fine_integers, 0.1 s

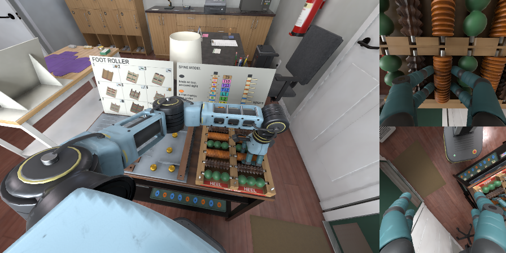R 316 -302 263, 0 0 -100, 16 99 0, 112, tips 19 -66 131, 19 66 131, -19 66 131, -19 -66 131. L 476 -10 51, 0 0 -100, 91 40 0, 28, tips 19 22 130, 19 -23 130, -19 -23 130, -19 21 131. Base. Head 33 49. Camera 119 41 549, 55 36 -75, 55 -84 0
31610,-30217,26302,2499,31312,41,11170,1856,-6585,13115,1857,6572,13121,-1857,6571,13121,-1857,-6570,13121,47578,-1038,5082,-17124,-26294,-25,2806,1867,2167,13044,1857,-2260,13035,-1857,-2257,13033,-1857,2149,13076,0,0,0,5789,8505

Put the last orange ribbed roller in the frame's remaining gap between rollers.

31615,-30222,26300,2499,31310,19,11170,1856,-6583,13116,1857,6567,13123,-1857,6567,13123,-1857,-6567,13123,47551,-1037,5122,-17127,-26296,-27,1354,1867,1767,12944,1857,-1460,12835,-1857,-1457,12833,-1857,1349,12876,0,4,3,5786,8505
